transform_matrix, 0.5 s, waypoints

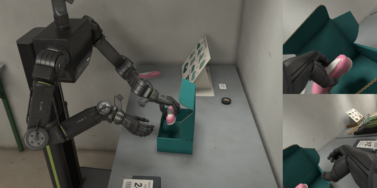R 476 -220 177, 77 50 -40, 55 -84 0, 38, tips 13 14 104, 18 65 106, 3 65 106, -10 65 102, -23 67 92. L 556 -60 118, 34 0 -94, -94 0 -34, 32, tips 12 -14 104, 17 -58 106, 4 -59 105, -11 -62 102, -23 -58 92. Base. Camera 685 -1255 990, -19 83 -53, 98 19 -5
right matrix: 0.336 0.547 0.767 0.476 0.215 -0.837 0.503 -0.220 0.917 -0.004 -0.399 0.177; gripper: 0.038; thumb: 0.013 0.014 0.104; index: 0.018 0.065 0.106; middle: 0.003 0.065 0.106; ring: -0.010 0.065 0.102; little: -0.023 0.067 0.092
left matrix: 0.001 -0.940 0.342 0.556 -1.000 0.000 0.002 -0.060 -0.001 -0.342 -0.940 0.118; gripper: 0.032; thumb: 0.012 -0.014 0.104; index: 0.017 -0.058 0.106; middle: 0.004 -0.059 0.105; ring: -0.011 -0.062 0.102; little: -0.023 -0.058 0.092
base: 0.000 0.000 0.000

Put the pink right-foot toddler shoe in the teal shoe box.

right matrix: 0.335 0.547 0.767 0.476 0.217 -0.837 0.502 -0.221 0.917 -0.002 -0.399 0.176; gripper: 0.039; index: 0.017 0.065 0.105; ring: -0.010 0.066 0.103
left matrix: 0.001 -0.987 0.159 0.605 -1.000 0.000 0.004 -0.061 -0.004 -0.159 -0.987 0.058; gripper: 0.017; thumb: 0.012 -0.030 0.101; index: 0.017 -0.049 0.103; middle: 0.003 -0.055 0.104; ring: -0.011 -0.061 0.102
